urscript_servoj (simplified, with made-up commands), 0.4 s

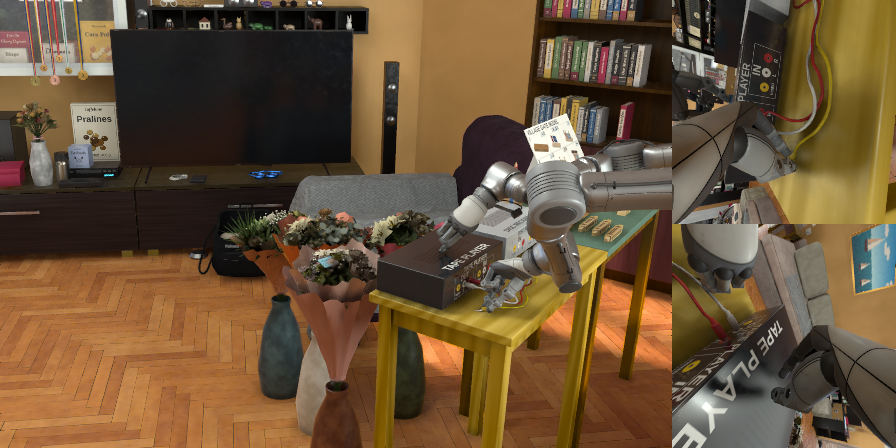R joints 73 19 -72 69 66 -35 -38, 797 116 110, 57 3 -82, -6 100 0, 7, tips 16 34 134, 17 67 135, 7 47 81, -11 43 71. L joints 78 49 -120 113 6 -64 79, 635 187 18, 33 47 -82, -81 58 0, 0, tips 17 -40 135, 17 -61 136, 7 -49 68, -11 -46 60. Torso joints 706. Base. Camera 10 1738 795, 54 -77 -33, -82 -58 1
right: servoj([1.2711, 0.3284, -1.2581, 1.1989, 1.1589, -0.6144, -0.6571])
right: rq_move(239)
right: set_thumb([0.016, 0.034, 0.134])
right: set_index([0.017, 0.067, 0.135])
right: set_middle([0.007, 0.047, 0.081])
right: set_ring([-0.011, 0.043, 0.071])
left: servoj([1.3664, 0.8482, -2.0946, 1.9676, 0.1105, -1.1153, 1.3773])
left: rq_move(255)
left: set_thumb([0.017, -0.040, 0.135])
left: set_index([0.017, -0.061, 0.136])
left: set_middle([0.007, -0.049, 0.068])
left: set_ring([-0.011, -0.046, 0.060])
set_torso([0.706])
set_base([0.000, 0.000, 0.0000])

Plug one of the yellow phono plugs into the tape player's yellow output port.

right: servoj([1.2705, 0.3289, -1.2585, 1.2011, 1.1559, -0.6144, -0.6542])
right: set_middle([0.007, 0.047, 0.080])
left: servoj([1.4250, 0.8697, -2.0505, 2.0334, 0.2188, -1.2749, 1.4413])
left: set_thumb([0.018, -0.047, 0.133])
left: set_index([0.018, -0.053, 0.134])
left: set_middle([0.007, -0.048, 0.071])
left: set_ring([-0.011, -0.045, 0.063])
set_torso([0.707])
set_base([0.000, 0.000, 0.0001])
